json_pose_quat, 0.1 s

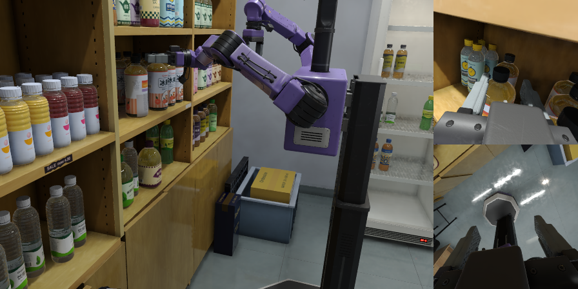R 347 -274 1262, 0 0 -100, -34 -94 0, 94. L 668 50 1268, 80 60 0, 60 -80 0, 55. Base. Camera 7 1291 1383, 28 -91 -31, -95 -31 4
{"right": {"position": [0.347, -0.274, 1.262], "rotation": [0.001, -0.985, 0.173, 0.001], "gripper": 0.094}, "left": {"position": [0.668, 0.050, 1.268], "rotation": [0.224, -0.672, -0.223, -0.670], "gripper": 0.055}, "base": [0.000, 0.000, 0.000]}

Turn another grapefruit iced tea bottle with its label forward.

{"left": {"position": [0.695, 0.079, 1.268], "rotation": [0.267, -0.656, -0.266, -0.654]}}
